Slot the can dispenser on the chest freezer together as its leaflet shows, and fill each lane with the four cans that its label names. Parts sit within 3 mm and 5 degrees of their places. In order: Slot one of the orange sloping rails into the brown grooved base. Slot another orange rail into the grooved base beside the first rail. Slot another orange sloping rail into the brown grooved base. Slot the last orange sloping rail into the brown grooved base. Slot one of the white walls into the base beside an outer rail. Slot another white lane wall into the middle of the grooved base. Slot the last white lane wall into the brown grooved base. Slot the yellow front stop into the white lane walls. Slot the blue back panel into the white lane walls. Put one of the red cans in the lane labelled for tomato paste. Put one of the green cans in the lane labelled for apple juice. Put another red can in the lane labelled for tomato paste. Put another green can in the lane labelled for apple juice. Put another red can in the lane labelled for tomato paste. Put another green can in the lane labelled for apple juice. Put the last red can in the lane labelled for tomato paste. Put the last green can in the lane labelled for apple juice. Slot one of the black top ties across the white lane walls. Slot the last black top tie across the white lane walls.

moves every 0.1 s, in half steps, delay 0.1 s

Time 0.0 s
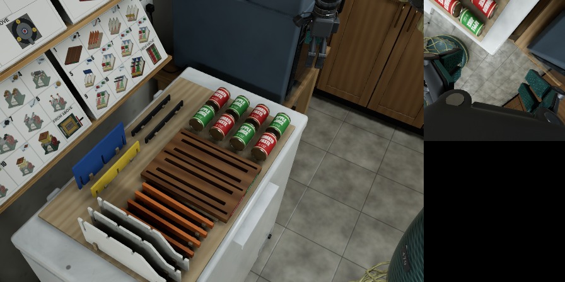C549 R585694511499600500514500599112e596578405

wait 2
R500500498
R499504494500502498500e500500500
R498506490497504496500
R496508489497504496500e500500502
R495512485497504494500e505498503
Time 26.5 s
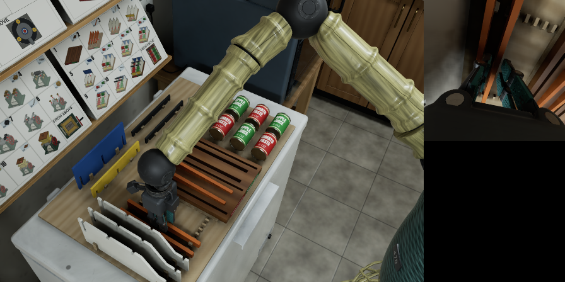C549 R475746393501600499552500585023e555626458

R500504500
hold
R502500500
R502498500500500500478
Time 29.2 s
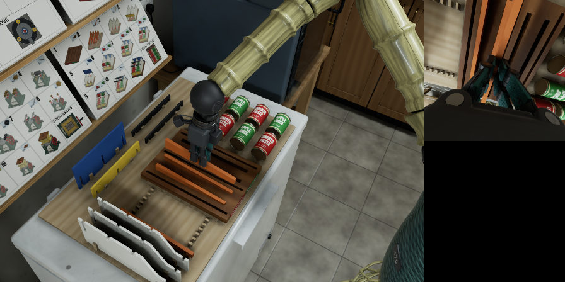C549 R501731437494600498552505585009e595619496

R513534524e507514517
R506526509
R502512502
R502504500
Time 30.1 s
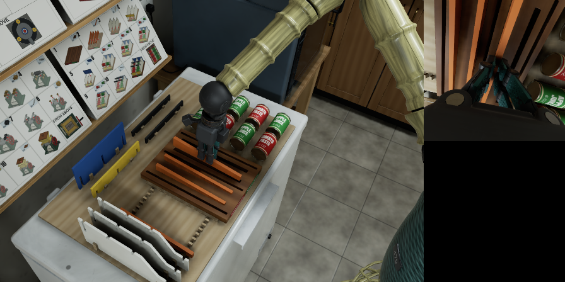C549 R505739444493600498552505585009e598622500

R500510500
R502510500
R502510498
R502508498
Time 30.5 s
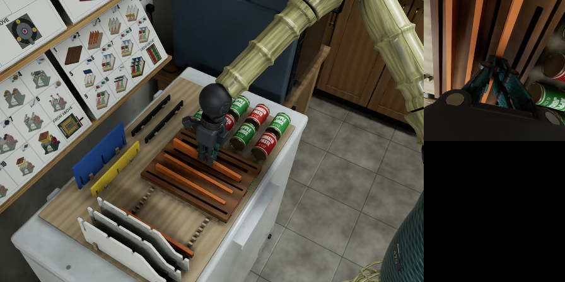C549 R505741445494600498552505585009e597623500

R502506498
R504506497
R504506497
R502508498500500498500
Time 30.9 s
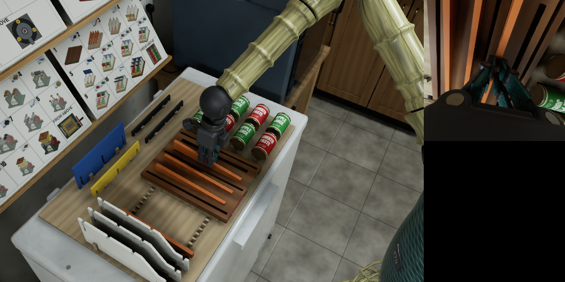C549 R506743444493600498552505585009e597623500

R502510498497500494500
R502510498497500494500
R500510498497500496500
R500508498
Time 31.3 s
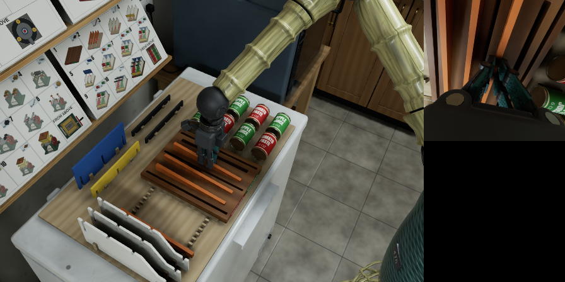C549 R505744444496600497552505585009e595624500

R500504498e499510504
R500502498500500500500
hold
hold
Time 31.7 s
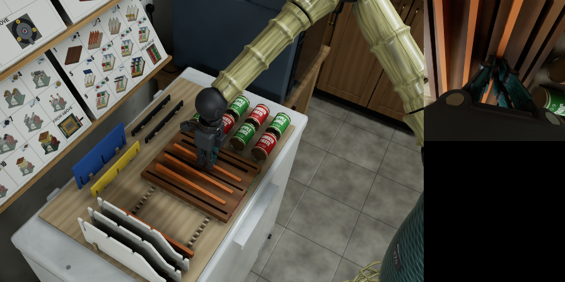C549 R505745444498600496552504585009e594626501

R502500498500500500513
hold
hold
hold
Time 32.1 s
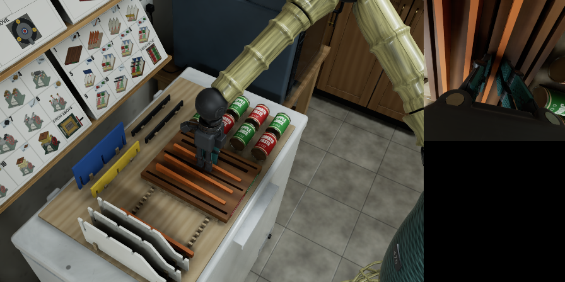C549 R505746444498600496552504585023e594626501

hold
hold
R500478500
R500458498
R497442494
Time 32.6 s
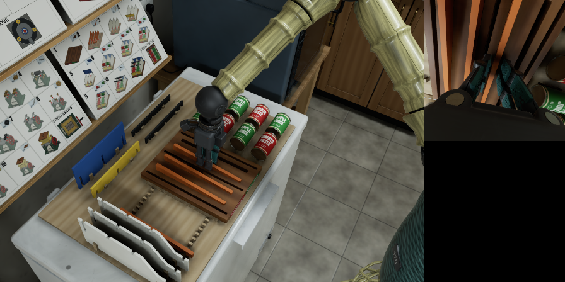C549 R505743444498600496552505585023e595626501

R495442485e513480493
R484450458e490478478
R475466432502500500500e461474457
R468474410e446472441
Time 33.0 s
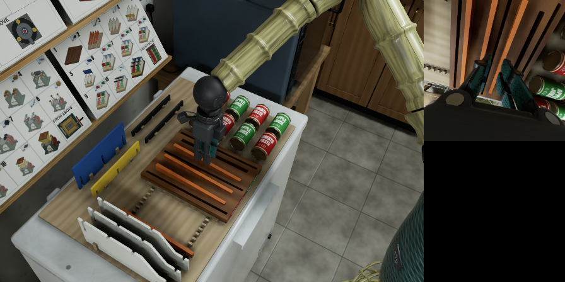C549 R503731438498600496552505585023e597621498

R465476401502500500500e440476432
R465476401502500500500e442478430
R465478403e444482429
R465478401500500498500e445484427
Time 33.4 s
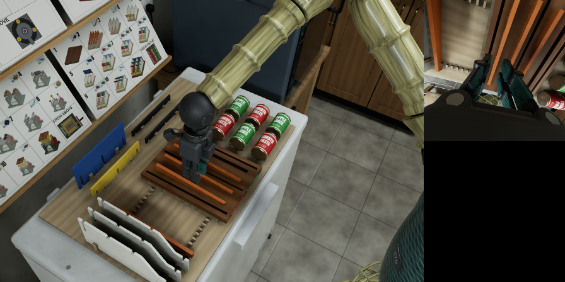C549 R496727420498600498552503585023e584615484

R465476401e447486427
R465476401502500500500e451488426
R465478403e453492426
R468480410e458496431
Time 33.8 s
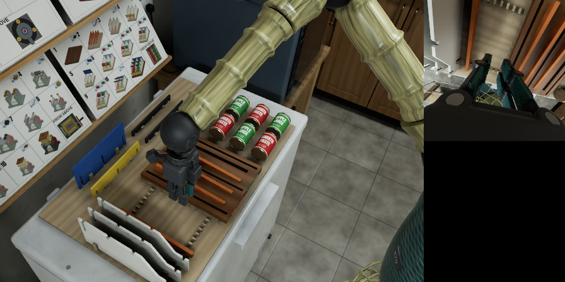C549 R488721396500600499552501585023e573612467

R473486422500500500500e464498440
R481506443e469506453
R487528462e472514469
R493552483e474522483
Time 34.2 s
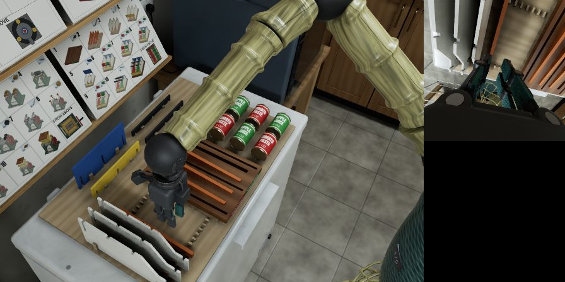C549 R482720381500600500552500585023e564611454

R497562496e476524490
R500552502e483520497
R500532500e489512498
R502514500e494506499
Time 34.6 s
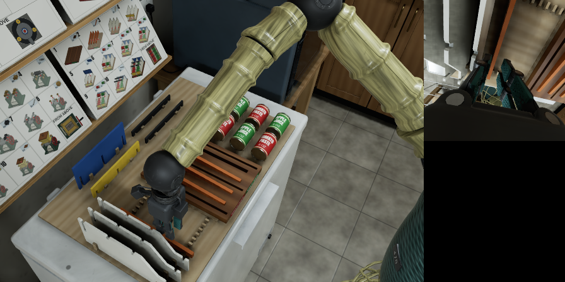C549 R481732380500600500552500585023e559616451

Re498502500
hold
hold
R483512509
R467526519
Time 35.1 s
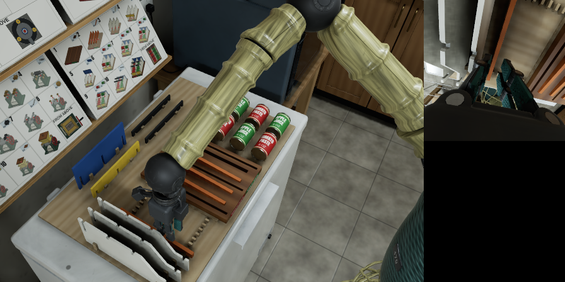C549 R482733380500600500552500585023e559617451

R454542527502500500500e474538503
R452548528e470546504
R469548518
R487542509
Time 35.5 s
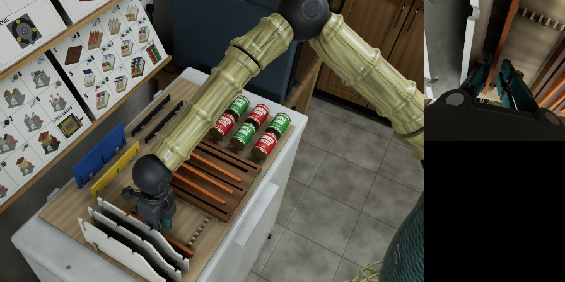C549 R474740384500600500552500585023e553624451

R498526500
R500510498
R502504500
hold
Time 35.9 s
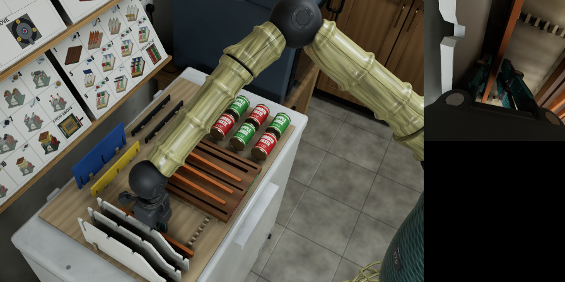C549 R471747386500600500552500585023e551628450

hold
R500500498500500500478
hold
R500500500
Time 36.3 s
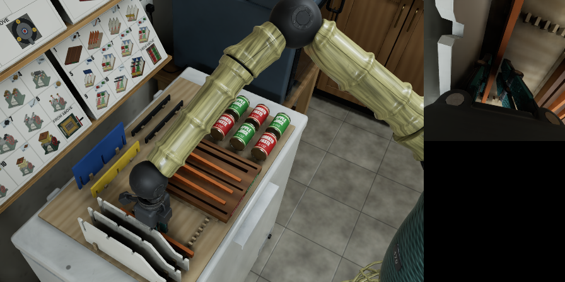C549 R471748386500600500552500585016e551628450

hold
hold
hold
R500478500
R500456502
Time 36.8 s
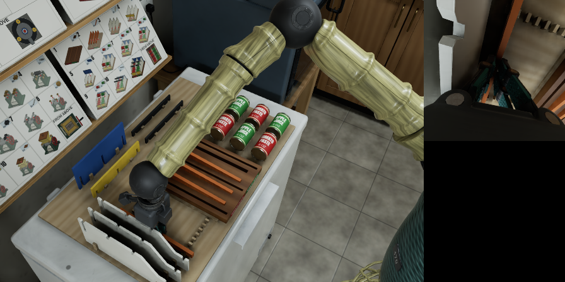C549 R471747386500600500552500585009e551628450

R508444509e524476518
R514448522
R528460550498500502500
R543474575e556474569
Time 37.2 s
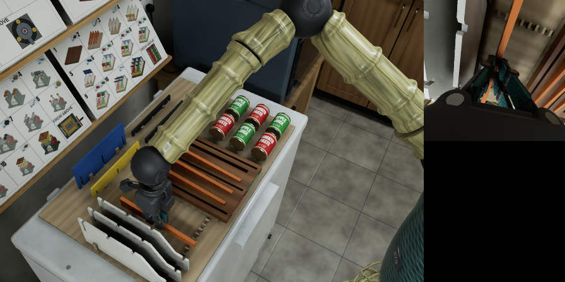C549 R473736389499600500552500585009e556623454

R554480589500500502500e562480580
R555482593500500502500e566482579
R554482591e570484576
R554484591500500500500e573488573
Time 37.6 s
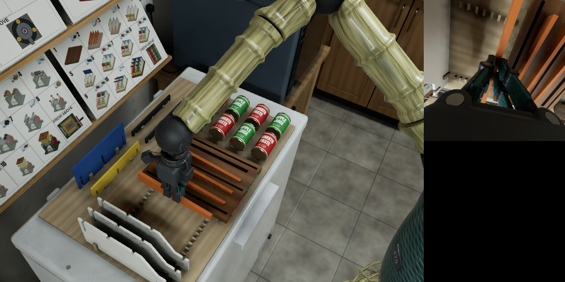C549 R483733406497600500552502585009e569617470

R555488593500500502500e575494573
R555492593e577500573
R555496593500500502500e577504571
R555498593e578508568
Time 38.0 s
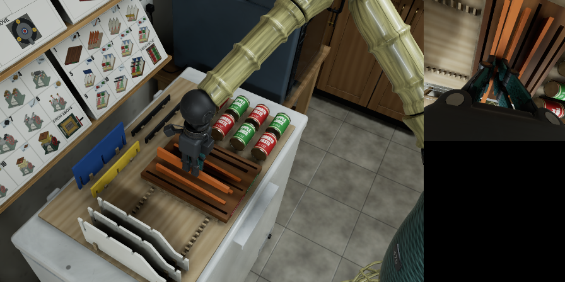C549 R495730426495600499552503585009e586616486

R554502591e580514566
R552508588500500502500e575520561
R540524570e554522547
R530538549e528522531
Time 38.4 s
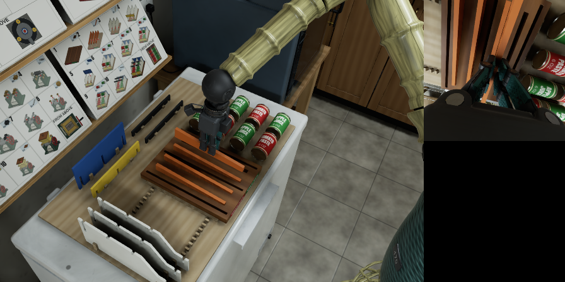C549 R507731446493600498552505585009e604619501

R516540528e509518517
R506528511e500512508
R502514502
R502504500
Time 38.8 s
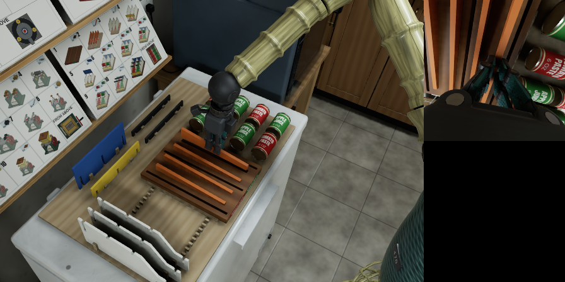C549 R511739454493600499552505585009e607624506

hold
hold
hold
R498504498
R498508498
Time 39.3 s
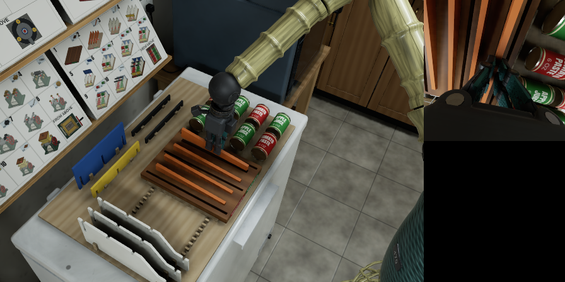C549 R511739454493600499552505585009e607624506

R500510500
R500508500
R502508498
R502508498
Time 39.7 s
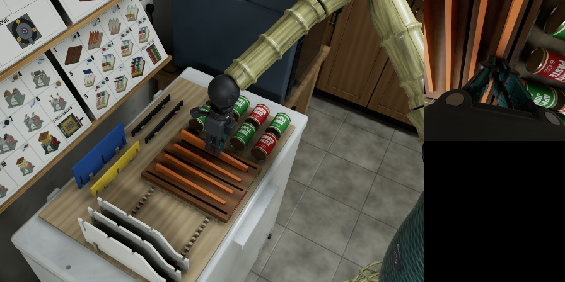C549 R511741454493600499552505585009e606624506

R504508497
R504506497
R502506498
R502508498500500498500
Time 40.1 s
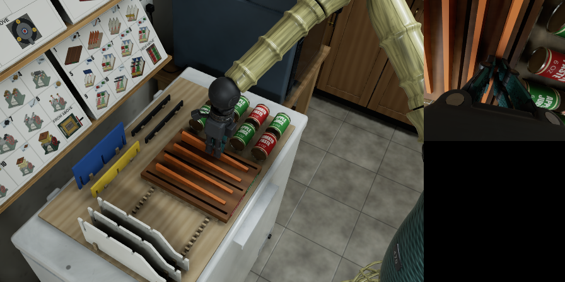C549 R511743454493600499552505585009e605624506

R500508498497500494500
R500510498497500494500
R500508498497502496500
R500506498
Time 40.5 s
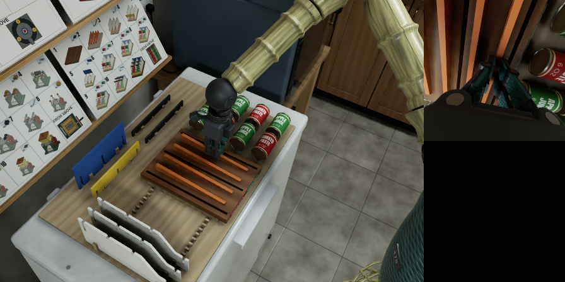C549 R511745454496600497552504585009e604626506

R500504498
R500502498500500500500
hold
hold
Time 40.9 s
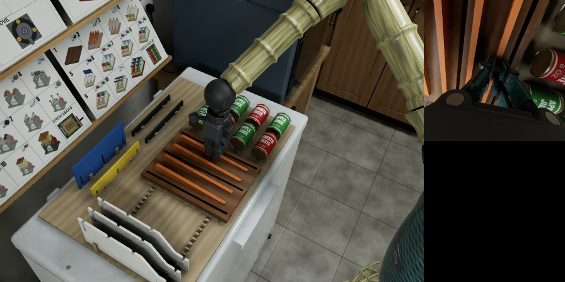C549 R511746454498600497552504585009e603626506

R500500498500500500513
hold
hold
hold
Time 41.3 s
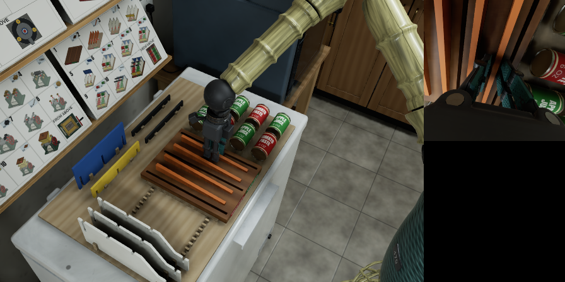C549 R511746454498600497552504585023e602626505

hold
hold
R500478500e511498506
R500458500e519492504
R499442494e522482500
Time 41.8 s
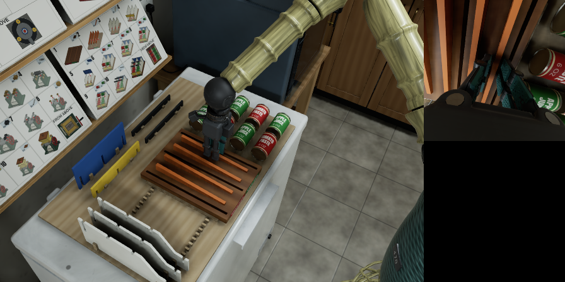C549 R511743454498600496552504585022e603626506

R495440485e513478491
R484452460e487474476
R473466434502500500497e461472459
R465476413e442472444
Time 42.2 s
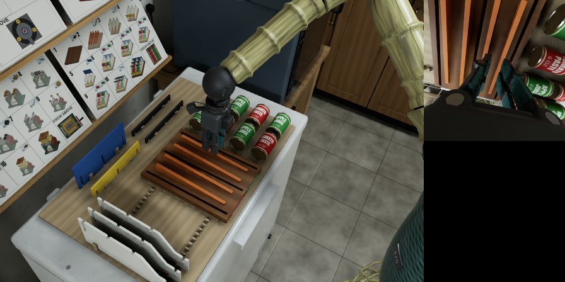C549 R509732450497600496552504585023e605622504

R461478406e435472437
R461478404500500500500e434474433
R461480404e436480433
R459482402500500500500e438484433
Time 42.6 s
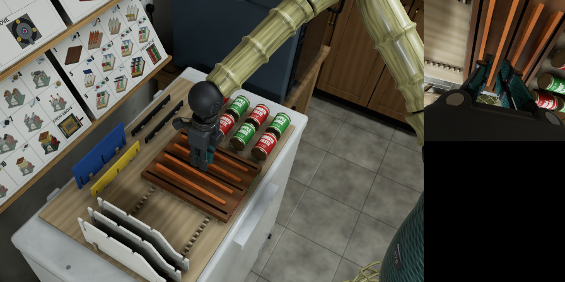C549 R500727428498600498552503585020e592615491

R461482402e440486430
R461480404502500500500e443488427
R461480404e447490427
R461480402500500500500e449492426
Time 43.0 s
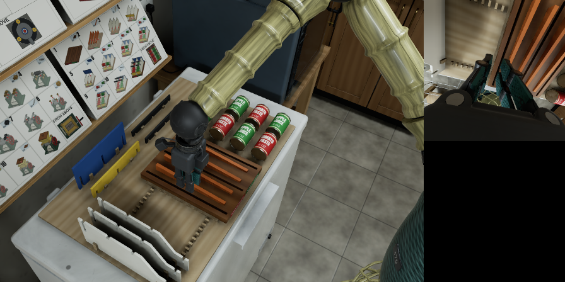C549 R491723407499600499552501585020e579612475

R461480404e451494428
R461480404500500500500e453498426
R461482406e455502425
R467488415500500500500e460504432
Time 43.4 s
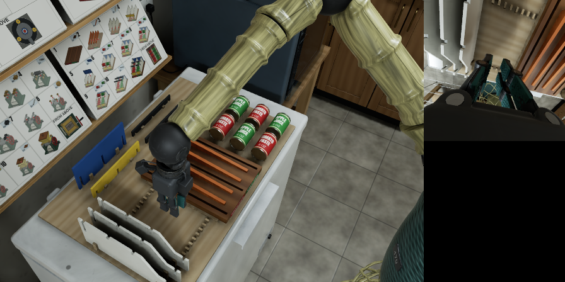C549 R483718386500600500552500585020e568610458

R472494430e467506443
R481500453e476506460
R488502470e485506476
Re494504489
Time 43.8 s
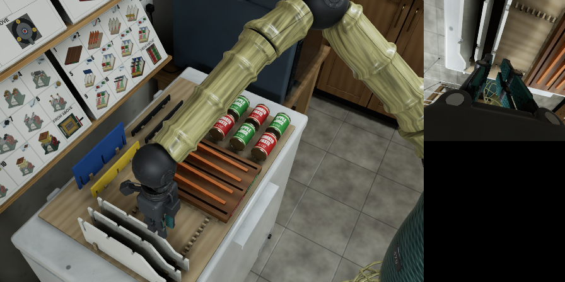C549 R478718373500600500552500585020e560611445

R499500496500500500500
hold
hold
hold
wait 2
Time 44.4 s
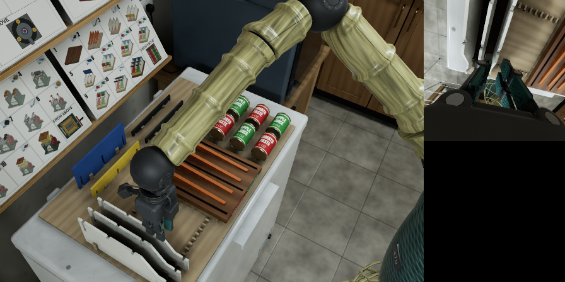C549 R477718371500600500552500585020e560612444

R500500502
hold
hold
hold
R487508507
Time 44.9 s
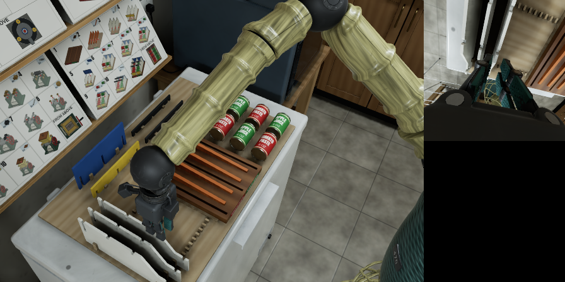C549 R477718372500600500552500585020e560612444

R471518518
R451530530e475534507
R441536534e469544508
R447542531
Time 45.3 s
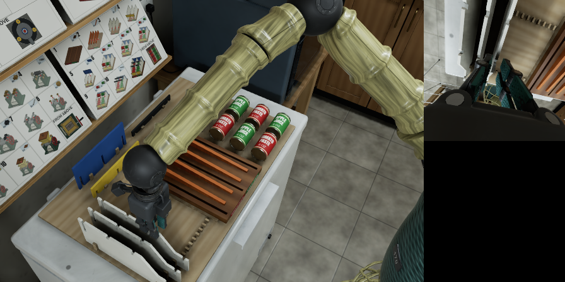C549 R471721375500600500552500585020e557616445

R461542522
R480536512
R495532505
R500520500
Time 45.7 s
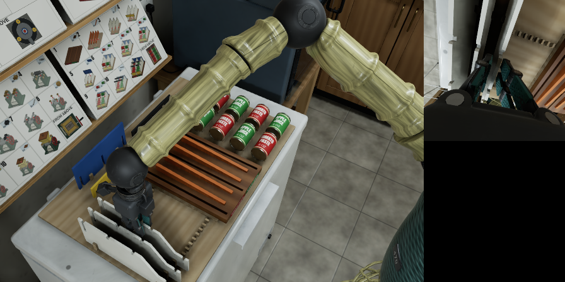C549 R462730380500600500552500585020e551624445

R502510498
hold
R500500500
R500500500500500500481
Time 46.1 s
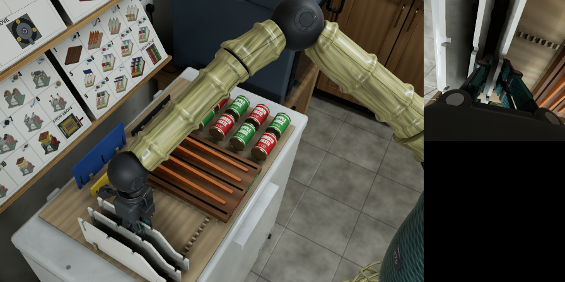C549 R462733380500600500552500585020e550625444

R500500500
hold
hold
hold
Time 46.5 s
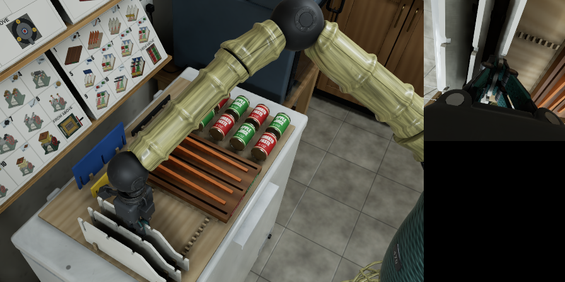C549 R462733380500600500552500585006e550625444

hold
R500478500e505496507
R500458500e512486508
R502442500e517478505
